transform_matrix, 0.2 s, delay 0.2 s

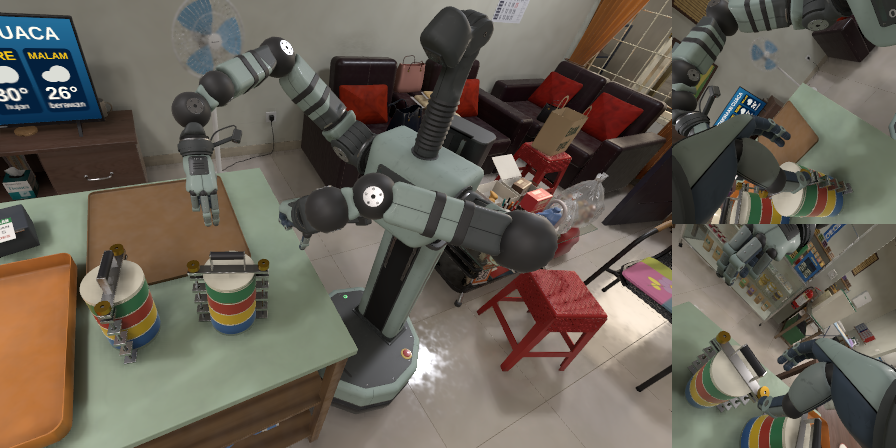R 536 -182 317, 4 9 -100, 43 90 10, 48, tips 12 9 104, 20 70 105, 5 70 105, -8 34 55. L 432 -32 316, -3 -11 -99, 27 96 -11, 49, tips 13 -9 104, 20 -70 106, 5 -70 105, -9 -33 56. Base. Camera 775 330 810, -59 -45 -67, -71 69 15
right matrix: -0.900 0.435 0.038 0.536 0.436 0.895 0.088 -0.182 0.004 0.096 -0.995 0.317; gripper: 0.048; thumb: 0.012 0.009 0.104; index: 0.020 0.070 0.105; middle: 0.005 0.070 0.105; ring: -0.008 0.034 0.055
left matrix: -0.963 0.270 -0.026 0.432 0.271 0.956 -0.109 -0.032 -0.005 -0.112 -0.994 0.316; gripper: 0.049; thumb: 0.013 -0.009 0.104; index: 0.020 -0.070 0.106; middle: 0.005 -0.070 0.105; ring: -0.009 -0.033 0.056
base: 0.000 0.000 0.000

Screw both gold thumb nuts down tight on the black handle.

right matrix: -0.902 0.426 0.065 0.493 0.431 0.890 0.151 -0.193 0.006 0.164 -0.986 0.332; thumb: 0.013 0.009 0.104
left matrix: -0.962 0.267 -0.048 0.400 0.272 0.947 -0.170 -0.001 0.000 -0.176 -0.984 0.332; gripper: 0.048; index: 0.020 -0.069 0.106; ring: -0.009 -0.033 0.055
